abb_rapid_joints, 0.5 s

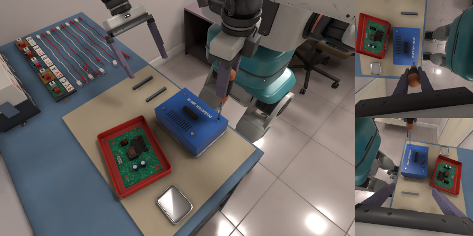R joints 76 70 -63 126 111 -79 -34, 351 -170 172, 0 50 -87, 100 0 0, 127. L joints 124 35 -95 126 121 -87 10, 297 104 225, 1 0 -100, -98 -21 -1, 29. Torso joints 318. Base. Camera 615 302 614, -35 -45 -82, -74 67 -5
T_ROB_R: MoveAbsJ [76.1,70.4,-63.0,126.3,111.4,-78.9,-34.2], vmax, fine, tool0;
T_ROB_R: g_MoveTo 127.3;
T_ROB_L: MoveAbsJ [124.4,35.0,-94.7,125.6,121.3,-86.6,10.3], vmax, fine, tool0;
T_ROB_L: g_MoveTo 28.8;
Set_torso [318.2];
Set_base [0.0,0.0,0.0];

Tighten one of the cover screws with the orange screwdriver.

T_ROB_R: MoveAbsJ [76.1,70.3,-63.0,126.2,111.4,-79.0,-34.2], vmax, fine, tool0;
T_ROB_L: MoveAbsJ [114.9,35.5,-85.9,125.9,117.2,-92.6,-49.9], vmax, fine, tool0;
T_ROB_L: g_MoveTo 0.1;
Set_base [0.1,0.1,0.0];
